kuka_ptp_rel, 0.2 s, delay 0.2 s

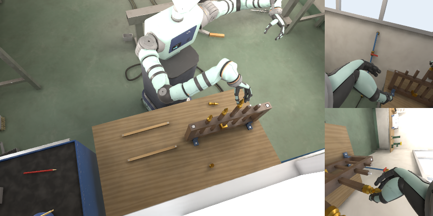R joints 89 38 -39 90 89 -100 8, 600 -50 381, 57 -27 -78, 34 94 -8, 20, tips 12 22 106, 19 55 104, 3 54 102. L joints -3 71 46 114 129 -78 74, 409 387 384, 22 -84 -50, -97 -26 0, 56, tips 13 -5 104, 18 -74 106, 4 -74 105. Torso joints 249. Base. Camera 710 -614 1224, -33 26 -91, 60 80 1

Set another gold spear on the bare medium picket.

R: PTP_REL {A1 -5.22, A2 6.05, A3 6.16, A4 4.72, A5 2.12, A6 3.54, A7 -7.04}
R: GRIP(36.5)
R: SET_thumb({thumb_x 1.0, thumb_y 2.7, thumb_z -0.7})
R: SET_index({index_x -0.2, index_y -1.0, index_z -0.2})
R: SET_middle({middle_x 0.0, middle_y -1.1, middle_z 0.0})
L: PTP_REL {A1 0.10, A2 0.14, A3 -0.19, A4 0.09, A5 -0.17, A6 0.16, A7 0.13}
L: GRIP(56.1)
